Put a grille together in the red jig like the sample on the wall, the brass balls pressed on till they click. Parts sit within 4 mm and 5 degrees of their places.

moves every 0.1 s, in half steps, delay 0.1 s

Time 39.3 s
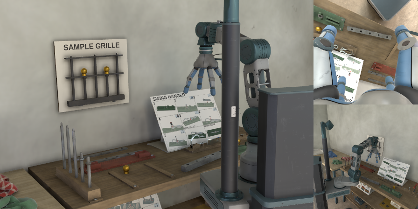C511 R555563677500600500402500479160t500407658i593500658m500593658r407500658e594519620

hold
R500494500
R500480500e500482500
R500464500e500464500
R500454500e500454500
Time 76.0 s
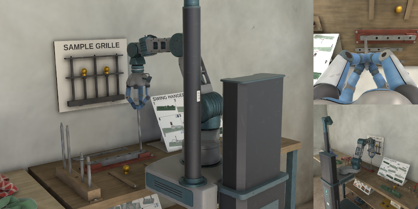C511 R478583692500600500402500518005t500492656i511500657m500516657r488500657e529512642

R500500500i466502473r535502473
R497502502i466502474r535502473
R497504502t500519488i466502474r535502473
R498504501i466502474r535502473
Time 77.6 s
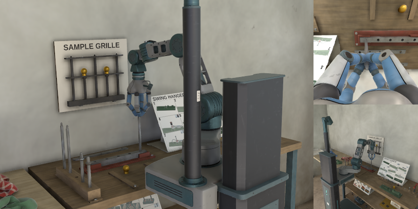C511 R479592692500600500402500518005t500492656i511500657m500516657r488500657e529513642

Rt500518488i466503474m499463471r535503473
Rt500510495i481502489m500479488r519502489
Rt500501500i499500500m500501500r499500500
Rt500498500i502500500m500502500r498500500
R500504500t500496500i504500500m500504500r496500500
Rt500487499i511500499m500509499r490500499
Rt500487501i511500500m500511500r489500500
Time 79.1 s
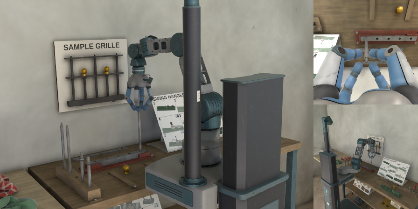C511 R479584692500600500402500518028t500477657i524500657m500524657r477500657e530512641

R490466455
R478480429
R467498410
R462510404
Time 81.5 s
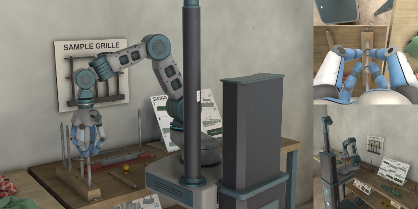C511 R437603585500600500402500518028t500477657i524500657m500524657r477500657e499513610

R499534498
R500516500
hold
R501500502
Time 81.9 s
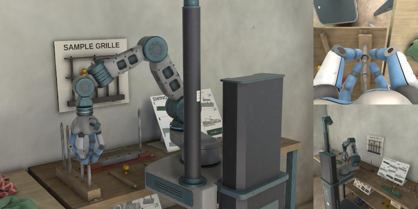C511 R436609584500600500402500518028t500477657i524500657m500524657r477500657e497514609

hold
Rt500505500i495500500m500496500r504500500
R501500502
Rt500505500i495500500m500496500r504500500
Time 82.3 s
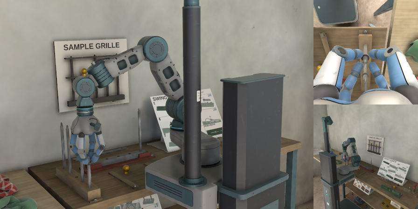C511 R436609584500600500402500518024t500479658i522500657m500522657r478500657e497514609

Rt500505500i495500500m500496500r504500500
Rt500505500i495500500m500496500r504500500
Rt500505500i495500500m500496500r504500500
Rt500505500i495500500m500496500r504500500
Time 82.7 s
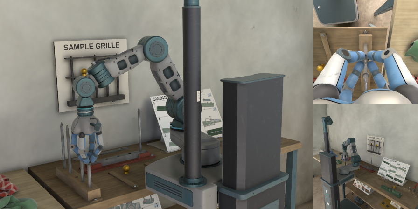C511 R436609584500600500402500518013t500485658i516500657m500518657r483500657e497514609

Rt500505500i495500500m500496500r504500500
Rt500501500i495500500m500501500r505500500
Rt500506497i492500496m500492496r508500496
Rt500515491i478500486m500478487r521500487
Rt500523484i467500474m500466476r532500475
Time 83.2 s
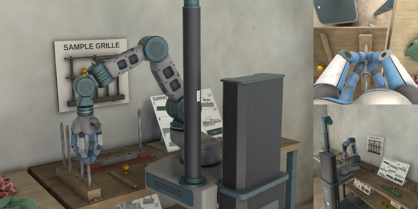C511 R436609584500600500402500518008t500489658i512500658m500516657r486500658e497514609

Rt500524483i465500472m500464473r535500473
Rt500522484i466500473m500465474r534500474
Rt500522485i467500474
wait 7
R500486500
R500462500
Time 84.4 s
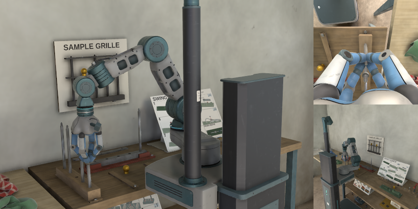C511 R436609584500600500402500518005t500491656i510500657m500515657r487500657e497514609

R501444502
R501440504t500521486i467501474r534501474
R505448521
R514458549
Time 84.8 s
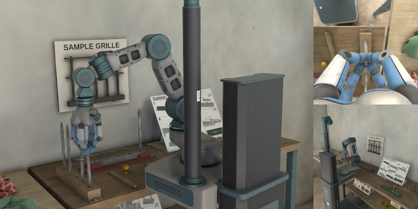C511 R436599584500600500402500518005t500491656i510500657m500515657r487500657e500512611

R522468578
R528478596
R529488605
R528492611
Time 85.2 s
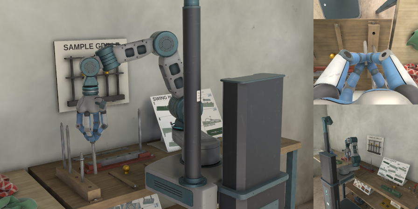C511 R440592599500600500402500518005t500491656i510500657m500515657r487500657e508509617

R526494612i467501474m499465474r534501474
R524494611i467501474m499465474r534501474
R521496611i467501474m499465474r534501474
R521498611i467501474m499465474r534501474
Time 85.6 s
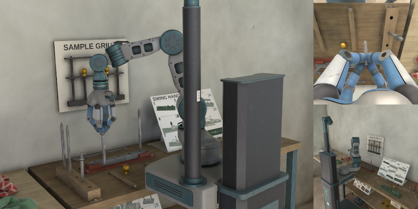C511 R446591622500600499402500518005t500491656i510500657m500515657r487500657e516509623

R524502608i467501474m499465474r534501474
R527504609i467502474m499465474r534502474
R531508608t500520487i467502474m499465474r534502474
R536512607i467502474m499465474r534502474
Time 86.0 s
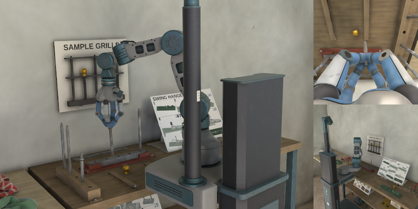C511 R451591646500600499402500518005t500491656i510500657m500515657r487500657e519509628

R539512605i467502474m499465474r534502474
R541514604i467502474m499465474r534502474e510516535
R539516598i467502474m499465474r534502474
R538516591i467502473m499465473r535502473
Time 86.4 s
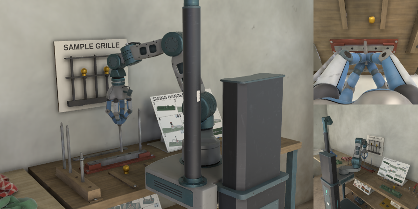C511 R459594668500600499402500518005t500491656i510500657m500514657r487500657e521511635

R529516568i467502473m499465473r535502473
R518520539i467502474m499465474r535502473
R507516517i467502474m499465474r535502473
R502508506i467502474m499465474r535502473
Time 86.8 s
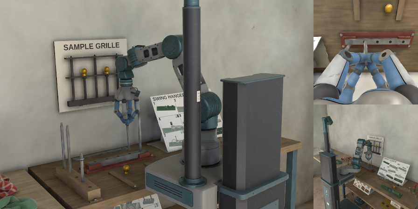C511 R466598683500600499402500518005t500491656i510500657m500514656r487500657e521514641

Ri467502474m499465474r535502473
Ri467502474m499465473r535502473
Ri467502474m499465473r535502473
R499500498i467502474m499465474r535502473
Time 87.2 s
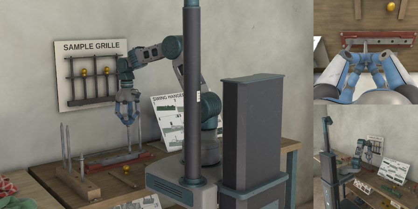C511 R466600684500600500402500518005t500491656i510500657m500514656r487500657e521514642

R498502501i467502474m499465474r535502473
R497504502i467502474m499465474r535502473
R497506502i467502474m499465474r535502473
R500508500i467502474m499465474r535502473
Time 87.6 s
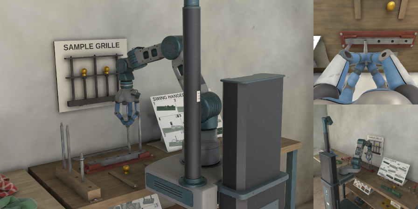C511 R465600684500600500402500518005t500491656i510500657m500514657r487500657e521514642

R502508499i467503474m499464474r535502473
R500508500i467503474m499464473r535502473
R500510500t499519488i467503474m498464473r535503473
R502512499i467503474m498465474r535503473
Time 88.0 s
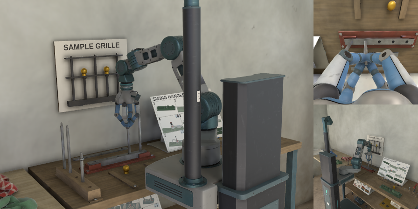C511 R465602684500600500402500518005t500491656i510500657m500514656r487500657e520515642

R503516498i467503474m498465474r535503473
R505520496i467503474m498464473r535503473
R505524496i467503474m498464473r535503473
R505518496i467503474m498464473r535503472
